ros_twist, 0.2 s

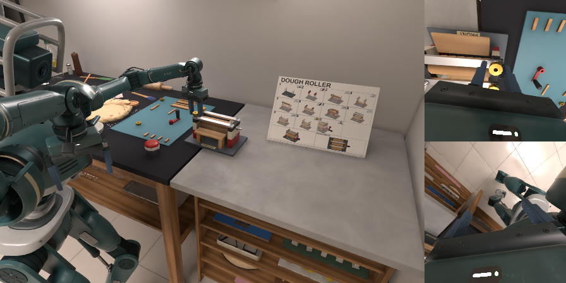R 199 -120 1133, 0 -1 -100, -84 -54 1, 110. L 462 435 1042, 1 1 -100, -79 62 0, 36. Base. Camera 510 -673 1573, 2 85 -52, 100 -2 0

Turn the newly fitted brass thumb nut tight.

right_twist: {linear: {x: 0.000, y: 0.000, z: 0.000}, angular: {x: 0.00, y: 0.00, z: 0.00}}
right_gripper: {position: 0.110}
left_twist: {linear: {x: 0.000, y: 0.000, z: 0.000}, angular: {x: -0.04, y: -0.01, z: 2.01}}
left_gripper: {position: 0.036}
cmd_vel: {linear: {x: 0.000, y: 0.000}, angular: {z: 0.00}}
